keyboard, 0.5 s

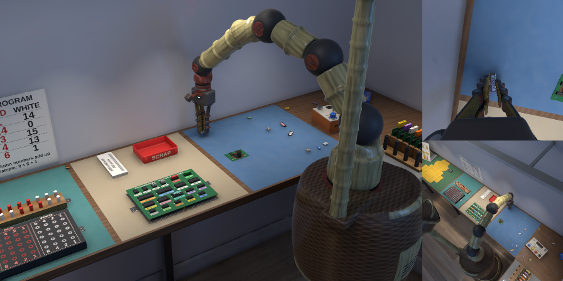R -42 956 1811, 0 100 0, 73 0 -68, 14. Base. Camera 990, -1 49 87, 100 1 0

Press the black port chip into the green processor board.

> a25 r47 s82 q31 x14
